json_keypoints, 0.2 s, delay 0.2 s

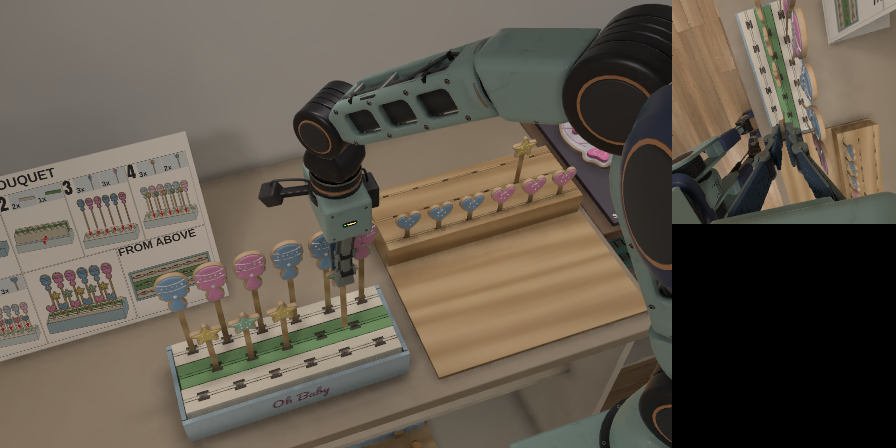R 406 269 246, 1 -1 -100, 100 1 1, 8. Base. Camera -210 452 1095, 62 -18 -76, -32 -95 -3
{"arm": {"points": [405.1, 270.2, 366.4, 392.0, 268.5, 246.3, 419.7, 268.7, 246.5]}, "base": [0.0, 0.0, 0.000]}

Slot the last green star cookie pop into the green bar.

{"arm": {"points": [418.2, 303.5, 346.8, 405.6, 302.8, 226.8, 432.5, 302.9, 226.9]}, "base": [-0.2, -0.1, 0.000]}
